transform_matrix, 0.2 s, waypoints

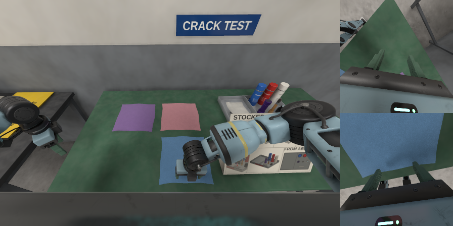R 290 -81 42, 1 0 -100, 0 -100 0, 86. L 366 453 167, -1 1 -100, 77 64 0, 64. Base. Head 0 46. Camera 96 0 641, 70 0 -72, 0 -100 0
right matrix: 1.000 0.003 0.006 0.290 0.003 -1.000 0.003 -0.081 0.006 -0.003 -1.000 0.042; gripper: 0.086
left matrix: -0.638 0.770 -0.007 0.366 0.770 0.638 0.013 0.453 0.014 0.003 -1.000 0.167; gripper: 0.064
base: 0.000 0.000 0.000
head: 0.002 0.799

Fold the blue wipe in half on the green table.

right matrix: 1.000 0.002 0.007 0.291 0.002 -1.000 0.004 -0.079 0.007 -0.004 -1.000 0.032
left matrix: -0.503 0.865 -0.004 0.377 0.864 0.503 0.013 0.417 0.013 0.003 -1.000 0.163; gripper: 0.068
head: 0.000 0.799
